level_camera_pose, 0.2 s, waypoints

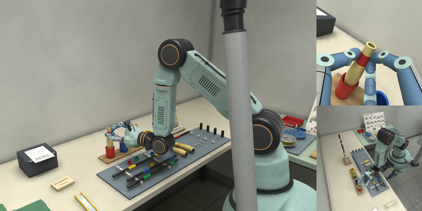R -198 490 1045, -88 5 47, 47 5 88, 11, tips 0 -24 147, 8 5 144, -4 5 146. Base. Camera 603, 0 33 94, 100 -1 0
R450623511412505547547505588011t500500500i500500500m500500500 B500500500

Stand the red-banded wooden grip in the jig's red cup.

R450628511412505547547505588000t500515494i492493495m510486491
